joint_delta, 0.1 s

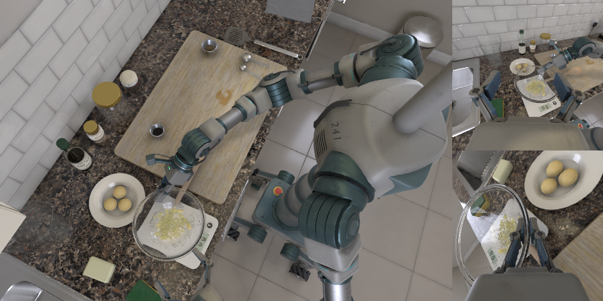R joints 49 -13 -69 72 -136 50 32, 443 329 81, 21 74 -64, 69 -58 -44, 8. L joints -39 24 75 134 -72 66 -39, 265 472 280, 92 -32 -24, -33 -94 -1, 96. Torso joints 478. Camera 173 451 1075, 15 -33 -93, -87 -49 3

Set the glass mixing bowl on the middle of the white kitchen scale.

R500501499503499501503528 L500499500501500500500500
